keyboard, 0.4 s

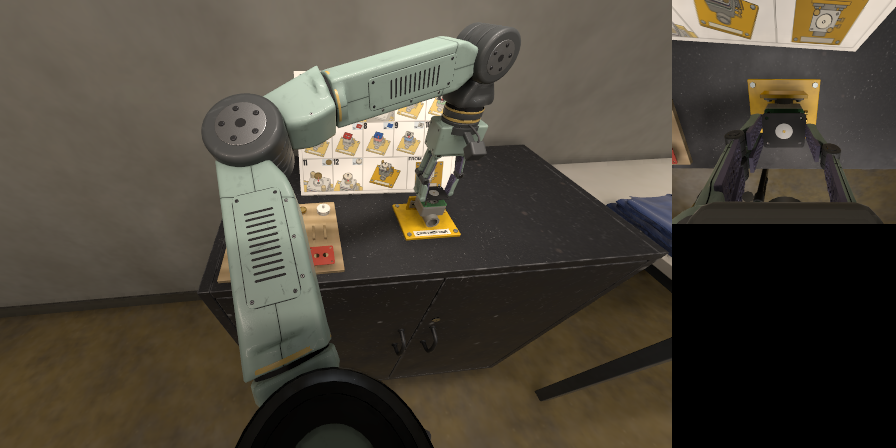R 218 323 434, 0 100 -1, 100 0 10, 53. Camera 422, 0 71 71, 100 0 0

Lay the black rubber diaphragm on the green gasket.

> f3 x3
